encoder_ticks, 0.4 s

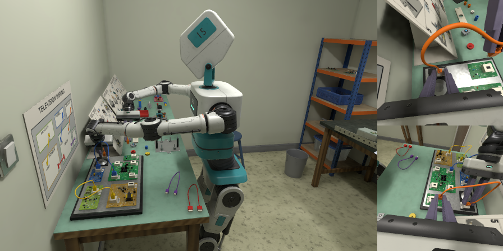R joints 83 52 -87 96 119 -60 -57, 489 -110 980, 1 68 -74, 100 -1 1, 13. L joints 82 -3 -92 29 119 -66 -66, 619 -78 911, 0 -56 -83, -100 -1 0, 26. Torso joints 384. Base. Camera 358 1167 1565, -15 -92 -37, -99 15 2
2990,2644,1058,3136,3406,1366,1403,13,2984,2017,1000,2379,3398,1296,1294,26,384,0,0,2048

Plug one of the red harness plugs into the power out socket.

2990,2624,1058,3123,3401,1368,1410,0,2998,2044,1003,2417,3395,1291,1311,26,385,0,0,2048
